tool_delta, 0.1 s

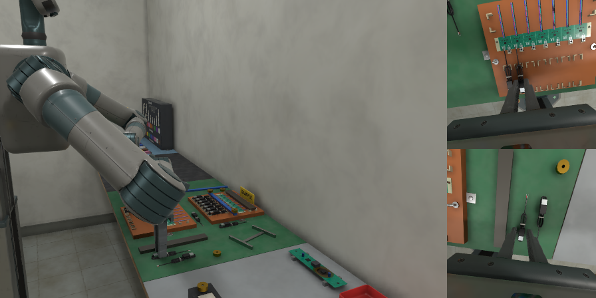R -186 542 970, 0 100 0, 43 0 -90, 27. L -351 526 1277, 1 100 1, 42 0 -91, 14. Base. Camera 565, 0 22 98, 100 -1 0

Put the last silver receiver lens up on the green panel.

R501500502500501500500 L500500502500500500486 B500500500
